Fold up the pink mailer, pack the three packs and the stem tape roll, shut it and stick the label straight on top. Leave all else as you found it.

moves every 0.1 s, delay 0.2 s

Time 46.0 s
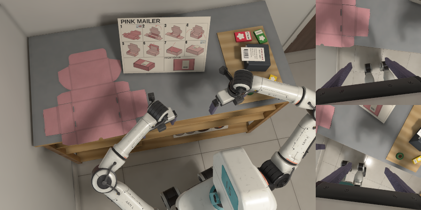C571 R574796352500600500590500544128e645741331 L502815330500600500590500544128e454760273

hold
B500500503
B501500511
B502500521
R499500500 B503500532
L499500500 B505500541
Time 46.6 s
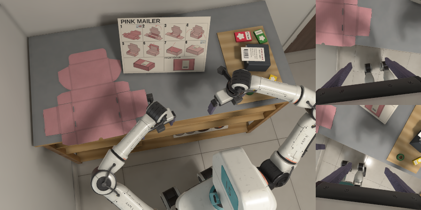C571 R572796352500600500589500546128e644741332 L500815329500600500589500546128e454760271

R499500500 L499500499 B506500550
B506500558
B506501565
B507501570
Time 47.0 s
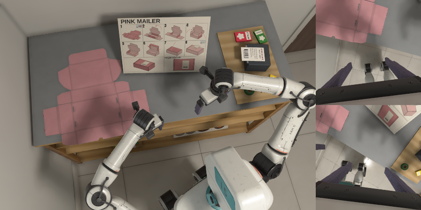C571 R555796354500600500582500557128e631741342 L487815320500600500582500557128e450760259

R499500500 B508501574
B508500576
B508500577
B507501577
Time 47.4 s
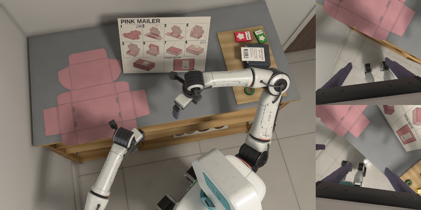C571 R529796351500600500567500574128e606741356 L470815304500600500567500574128e447760236

B507501576
B507500572
L500500500 B507500567
B507500561
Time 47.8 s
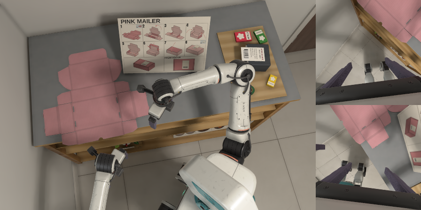C571 R506796343500600500551500586128e577741365 L458815284500600500551499586128e450760210

B506501554
B504501545
R501500500 B503500536
B503500526
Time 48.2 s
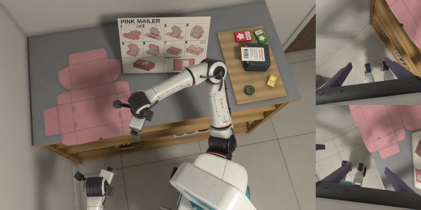C571 R486796332500600500533500594128e551741367 L450815265500600500533499594128e457760191

R501500501 L500500501 B502500516
L500500501
B502500494
B506500483
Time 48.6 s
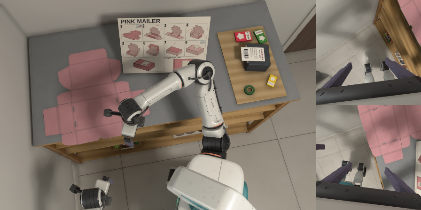C571 R478796325500600500525500597128e540741366 L448815256500600500525499597128e461760183

B510499472
R500500501 L499500501 B514499462
R501500502 L500500502 B517499453
B520499445
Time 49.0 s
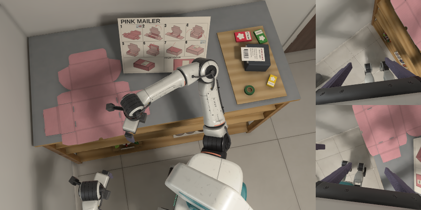C571 R480796331500600500531500595128e544741368 L446815264500600500531500595128e456760188

B523499437
B525499431
B526498427
B527498424
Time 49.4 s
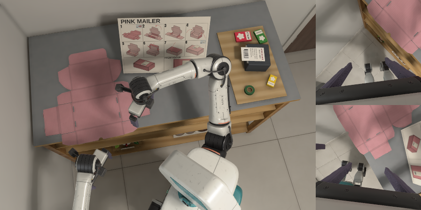C571 R486796345500600500545500589128e556741371 L442815284500600500545500589128e439760210

B528498423
B528498423
B527498425
R501500500 B525498428
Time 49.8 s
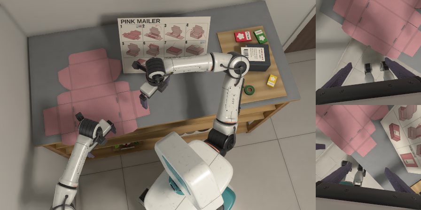C571 R501796365500600500567500575128e573741373 L442815318500600500567500575128e422760243

B523499433
B521499440
B519499447
B516499456
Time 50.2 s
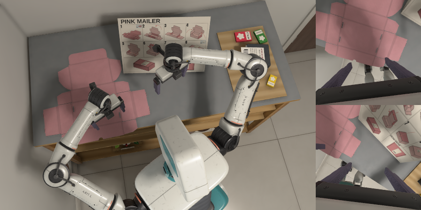C571 R517796379500600500581500558128e589742371 L449815345500600500581500558128e413760277

B513500466
R499500499 B509500476
B504500487
R499500500 L499500499
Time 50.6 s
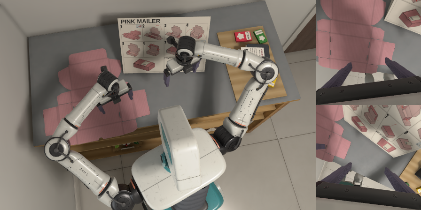C571 R527796385500600500588500548128e599742368 L456815360500600500588500548128e411760300

hold
hold
hold
hold
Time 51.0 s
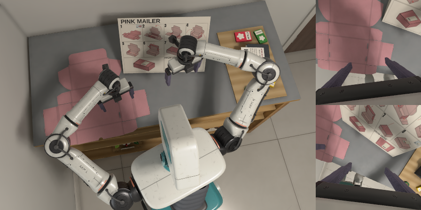C571 R528796385500600500588500547128e600741367 L456815361500600500588500547128e411760303

hold
R487506489500502500460 L480501490500501500460
R473512477500504500460 L460502479500502500460
R467514472500505500460e476488499 L451502475500501500460
R469514473500505500500e474488497 L452502475500501500500
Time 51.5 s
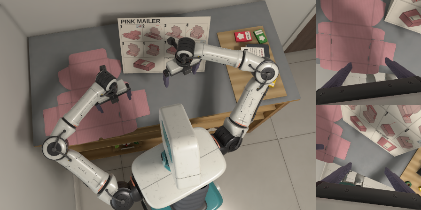C571 R525798382500600500589500545128e598741367 L451815359500600500589500546128e409760300

R470514474500505501460e473490497 L454502475499502500460
R469514474499505501460e472491497 L453503475499502501460
R469514474499505501460e470491497 L453503476499502501460
R469514474500505501460e468493496 L453502476499502501460
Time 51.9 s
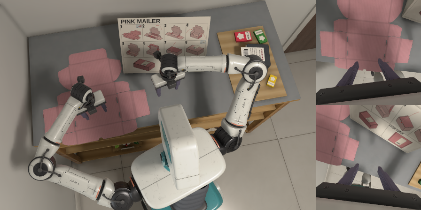C571 R510804370500600501593499538064e587736366 L429816347501600500590499543066e398766284

R469514474500505501467e467494494 L453502476500501500465
R469514474499505501500e466495492 L453502476500501500500
R469513474499505500500 L453502476500502501500
R469514474500505500500 L453502476499502501500
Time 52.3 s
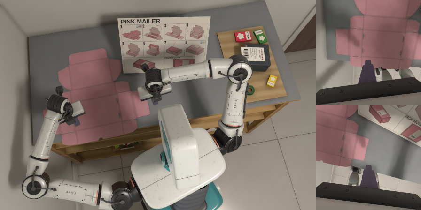C571 R497811359500600500595500530000e572732364 L408817337501600500591499541000e392771268

R468514474500505501500 L453502476499502501500
R471513475500504501500e469500488 L457502478e499505480
R483508485e482499491 L474501486
R495502496500501501500 L491500495500500501500
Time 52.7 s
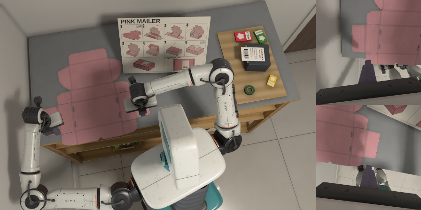C571 R483817347501600500597499523000e556731360 L388818326501600500592499538000e390776257

hold
hold
R498523499 L498524501500503500500
R497546498e484511506 L496546502500505500500
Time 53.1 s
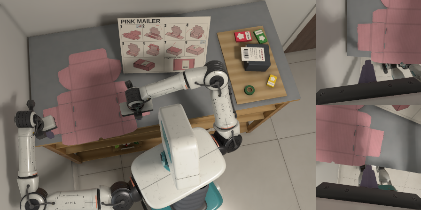C571 R480818345500600500598500521000e551731357 L383818324500600500593500538000e390777253

R497552498499501500500e481512505 L496552501500504500500
R498544499e483511504 L499544501500503500500
R500531500 L500531500
R500519500 L500519500
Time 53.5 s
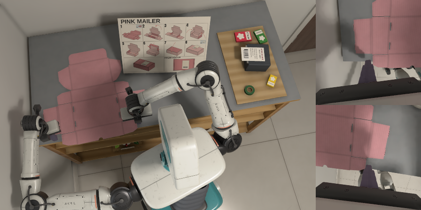C571 R479834344500600500598500521000e545735359 L382834324500600500594500533000e389782251

R500508500 L500508500
hold
hold
R500502500 L500502500
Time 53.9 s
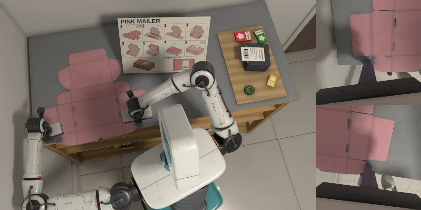C571 R479844344500600500598500520000e541738360 L382844324500600499595500532000e389784250

R500503500 L500503500
hold
hold
R497502500500499500500 L505502500500499500500
R494501501500498500500 L510501500
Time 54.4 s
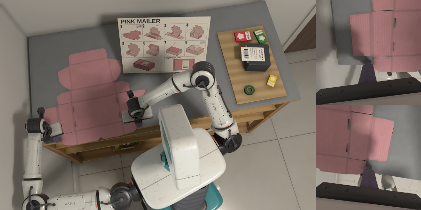C571 R479844344500600500598500520000e541738360 L382844324500600500595500532000e389784250

R494500501 L509500501
R497498501 L503499501
R497494500 L503495501
R497490499 L503490501
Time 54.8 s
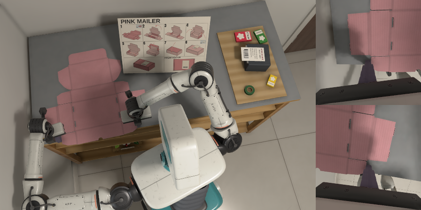C571 R478843344501600500598499522000e541738360 L384844324499600500594501533000e389784250

R495485499 L505485501
R493481499 L507481502
R489479498 L510479503
R487481497 L512482503
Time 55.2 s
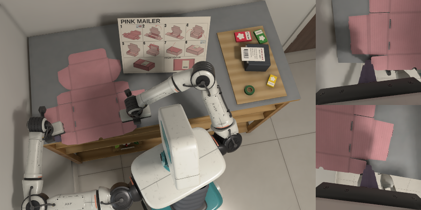C571 R477839344501600500598499522000e542737360 L385839324499600500594501533000e389784250

R495496499e500498497 L503497501
R506512501e503499501 L493513499
R509520502e502502504 L490522498
R507520501e499504504 L493521499
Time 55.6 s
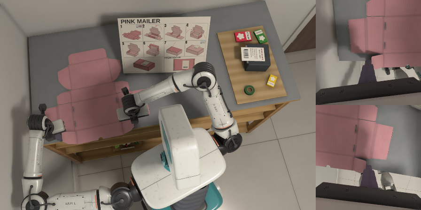C571 R476835344501600500598499522000e542736359 L386835325499600500594501533000e389782251

R502515500e496504502 L498515500
R496506499 L503506501
R491491498 L509491502
R485478497 L515479503
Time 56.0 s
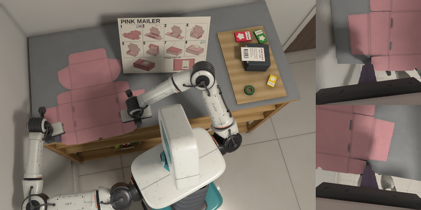C571 R478842345500600500598500522000e542737360 L384842324500600500594500533000e389784250

R477474495 L522475505
R471478494499500503500 L528480506
R466485493498500506500 L532488508501500494500e501491506
R471490494498500508500e495500496 L528489507502499491500
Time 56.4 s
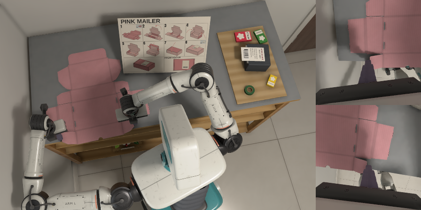C571 R472833343500600500598500522000e540737359 L390833325499600500595501533000e389782252

R474494494498500511500 L528494506502500489500
R475500494498500513500 L525501505503500488500
R476508495497500513500 L523507505503500487500
R478512495497500513500 L522511505503500487500
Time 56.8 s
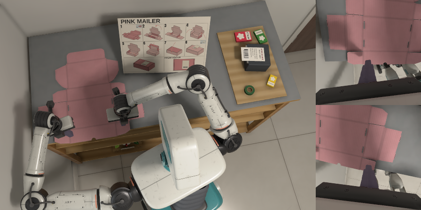C571 R460830341488599497597512521000e537738357 L402830328511599502594489533000e390780254

R481516496497500512500 L519516505503500487500
R484517497498500511500 L516518503502500489500
R488516498 L511517502501500494500
R493515498499500502500 L508515501
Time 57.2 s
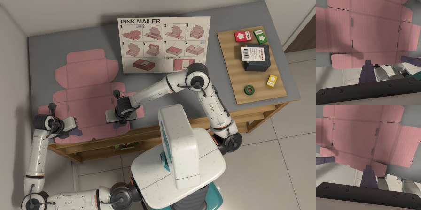C571 R451835339472596493593529521000e537740360 L411835330528596506590472532000e389783252

R496511499 L504512501
R500504499500500500500 L501504500
R504483501501500497500e504492495 L496482499501503503500
R508462503502500494500 L492462499501507507500
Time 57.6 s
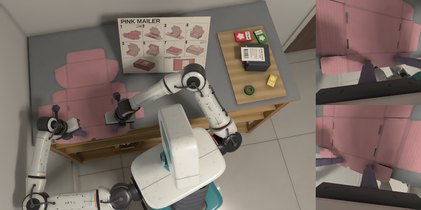C571 R447841338467594492592534520000e534743361 L414842331533594507589467532000e389785251

R511457506502500492500 L489457502500508509500
R512465512502500492500 L485465508500506508500
R512481525501500493500 L478481518499500507500
R513496536501500493500 L472496527498494506500e503487527
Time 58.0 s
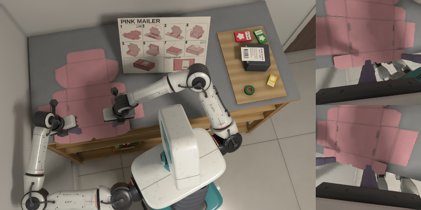C571 R451827340475597495594525521000e537739359 L410827331524597505594475523000e389781254

R514507543501500494500 L469507533497491506500e504490531
R514511546501500494500 L467511536498490506500
R515512547502500494500e502511513 L466513537498491506500
R515513548502500494500e502511512 L465513538498491506500
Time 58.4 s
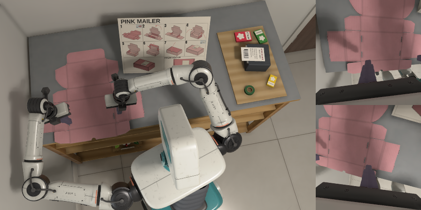C571 R457825356484599496596516521000e540741363 L398825343515599504593485532000e390776266

R514512547502500495500e501513512 L465513538499490506500
R514512547501500495500e499515512 L466513537499491506500
R513511543501500495500 L469512533498492506500
R512511538502500495500 L472511530499492506500
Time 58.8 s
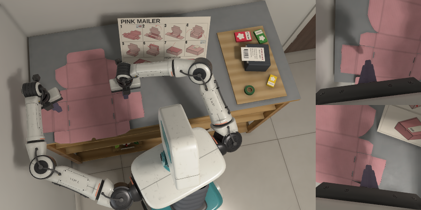C571 R464831377493600498597507522000e541747370 L383831360507600502589493546000e395775284

R509515530502500496500 L477516524500494505500
R505523518 L486524515500496503500
R503525509501500499500 L493526507500498502500
R501519503 L496520503
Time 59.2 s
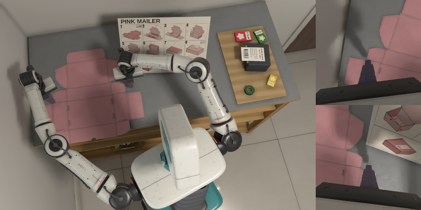C571 R468837392499600499598501522000e540754374 L373837371502600500584499554000e405778304

R499510500 L499511501
hold
hold
R498496499
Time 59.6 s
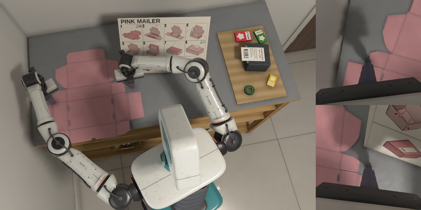C571 R469843394500600500598500522000e539758376 L371843372500600500583500555000e406781306

R492490497
R473490492500503500500
R459498488500506500500
R469507491
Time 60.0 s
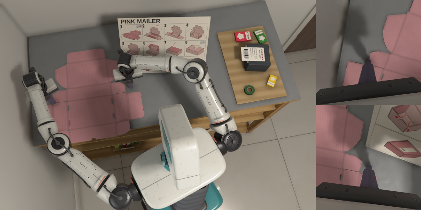C571 R467841393500600500598500522000e538758375 L371843372500600500583500555000e405781306

R486510497
R496507500
R499503501 L500503500
R500503503500499500500 L502503498500501500500
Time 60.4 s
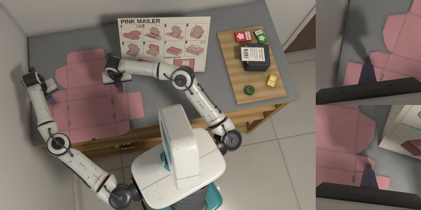C571 R455843390500600500599500517000e526764370 L371843372500600500583500555000e405781306

R503503505500497500500 L506503495500502500500
R506503508500494500500 L510503491499503499500
R508503510500493500500 L514503489499503499500
R509503511500493500500 L515504488500503500500
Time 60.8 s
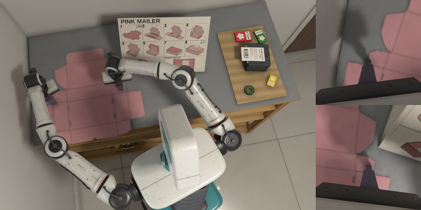C571 R456843391500600500598500520000e527764370 L373843371499600500584500554000e403781303

R509504511500492500500 L516504487500503499500
R508504511500492499500 L516504486499504499500
R508504510500492499500 L516504487499504499500
R508504510500493500500 L516504487499504499500
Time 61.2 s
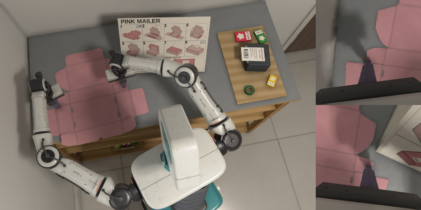C571 R459843395499600500595501531000e530764373 L379843366499600501587500550000e398780294

R508504510500493500500 L516504487499503499500
R507504508500494499500 L513504489499503499500
R505504506500496499500 L510504492
L506504496
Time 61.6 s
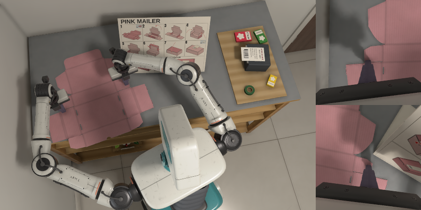C571 R461843398499600500591501541000e532765375 L386843361499600501589500545000e395780286

R502503503 L502503498
R502498502 L501498499
R504492503 L498492500
R516487508 L490487504
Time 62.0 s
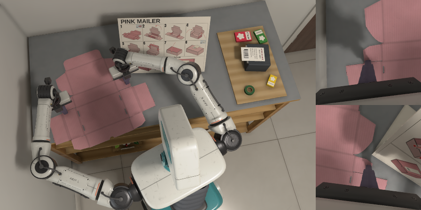C571 R462843399499600499590501544000e533765376 L388843359500600500590500544000e394780284

R527488512 L483487506
R520494510 L487492505
R507498503
hold
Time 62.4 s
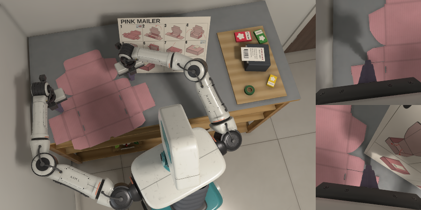C571 R470838403499600500590501543000e539762378 L383838361500600500590500544000e395778287

hold
R497507495500502500500 L491507503500503500500
R494514489500505500500 L483514504500506500500
R495515492 L488516503
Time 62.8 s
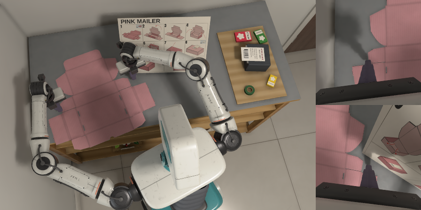C571 R471838403500600500590501543000e541761378 L382838361500600500590500543000e395778287

R499511497 L496512501
R500506500 L500506500
L500502500
hold
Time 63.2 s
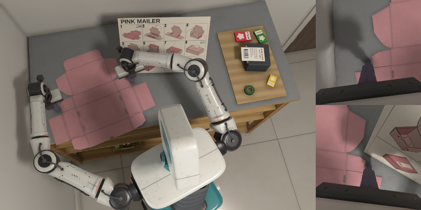C571 R469843400499600500592501539000e540762378 L378844362500600500592500539000e396781289

hold
R497502498 L504501502
R494501497 L507501503
R493501497 L507501503
hold
R498500500 L504501501
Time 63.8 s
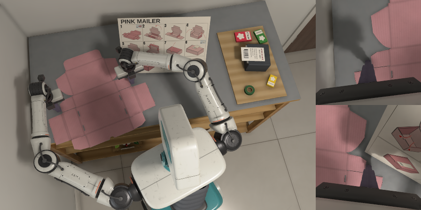C571 R468843400500600500592500539000e539763378 L379844362500600500592500539000e396781290

R500500502500499501500 L506500500500499499500
R502500505500497501500 L510500499500498499500
R503500507500496500500 L512500498500497499500
R502500506 L510500499e499497496
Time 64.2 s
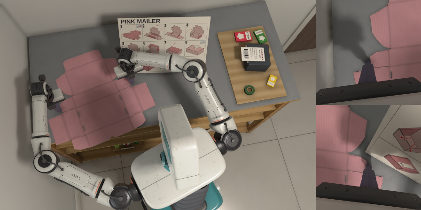C571 R468843400500600500592500540000e538763378 L380844362499600500592501540000e396781289

R500499504499498501500 L508500499501498499500e499495497
R499495502 L506495500e500495497
R498490499 L504490501500500499500e501497501
R496484497 L505484503
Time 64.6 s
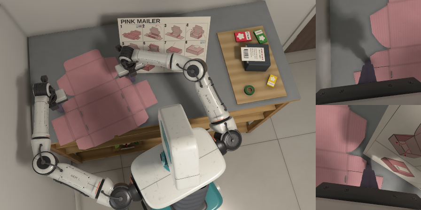C571 R470843403501600500590500544000e539764379 L383844361499600500590501543000e395779287

R494481497 L507481504
R490479495 L510479505
R489481494 L511482506
R496496498 L504496502
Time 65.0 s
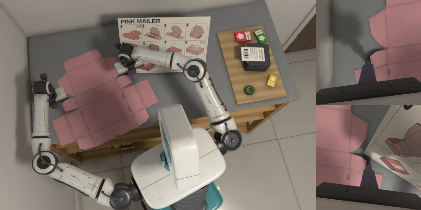C571 R469837403501600500590500544000e539762378 L384838362499600499590501544000e396777288

R506513503 L494512498
R509522504 L491522496
R507521503 L493521497
R504512502 L496513498
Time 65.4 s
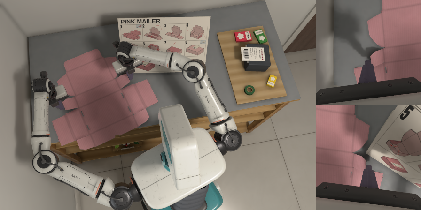C571 R468835402500600500590500544000e538761377 L385836362499600499590501543000e396777289

R502504501
hold
hold
R497502499 L502502501
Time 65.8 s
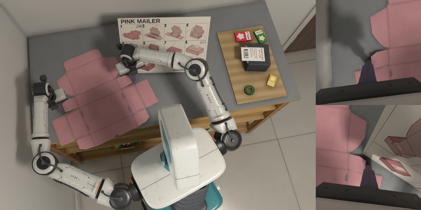C571 R470841403500600499590501544000e541763379 L383842361500600500590500543000e395779287

R494502498 L504502502
R491491496 L508491504
R486479493e488492489 L513479506
R480475489 L520475510
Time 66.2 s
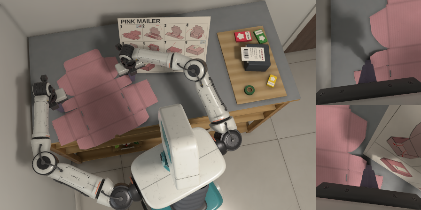C571 R469841403500600499590500544000e539764379 L383842362499600499590501544000e395779288

R475479487 L525479513
R471487485498500505500 L529487515502500495500
R469495484496500508500 L531494515504500491500
R473497488495500510500 L526498513505500489500
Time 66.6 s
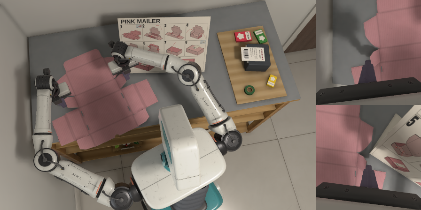C571 R463831400501600500590499544000e533761374 L389831364498600500590502544000e398775291

R476500488495500512500 L524501511506501489500e498503499
R478506490495500512500 L522507511506500488500
R480511490494500512500 L520511510506500488500
R482515491494500511500 L517516508505500489500
